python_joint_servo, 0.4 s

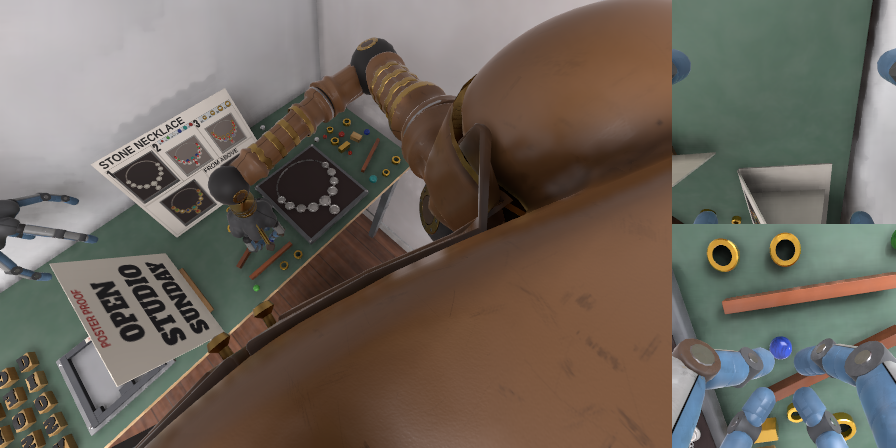R joints 33 75 -112 126 64 -82 55, 445 -31 76, 0 1 -100, 73 68 0, 29, tips 0 -25 179, 25 0 179, 0 24 178, -25 1 179. L joints 60 72 -84 84 82 -88 -111, 737 418 167, 2 -20 -98, 68 72 -14, 190, tips 0 105 179, 105 0 179, 0 -105 179, -105 0 179. Torso joints 450. Base. Camera 84 -34 811, 31 -25 -92, -61 -79 0
right.servo_j([0.576, 1.303, -1.957, 2.201, 1.122, -1.426, 0.958])
right.gripper.move(0.029)
right.move_thumb(0.000, -0.025, 0.179)
right.move_index(0.025, 0.000, 0.179)
right.move_middle(0.000, 0.024, 0.178)
right.move_ring(-0.025, 0.001, 0.179)
left.servo_j([1.052, 1.263, -1.472, 1.460, 1.433, -1.529, -1.936])
left.gripper.move(0.190)
left.move_thumb(0.000, 0.105, 0.179)
left.move_index(0.105, 0.000, 0.179)
left.move_middle(0.000, -0.105, 0.179)
left.move_ring(-0.105, 0.000, 0.179)
torso.move(0.450)
base.move(0.000, 0.000, 0.000)

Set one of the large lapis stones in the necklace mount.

right.servo_j([0.647, 1.339, -1.948, 2.200, 1.149, -1.415, 0.880])
right.gripper.move(0.026)
right.move_thumb(0.000, -0.024, 0.179)
right.move_index(0.024, 0.000, 0.179)
right.move_middle(0.000, 0.022, 0.179)
right.move_ring(-0.023, 0.001, 0.179)
left.servo_j([1.052, 1.263, -1.472, 1.461, 1.433, -1.529, -1.935])
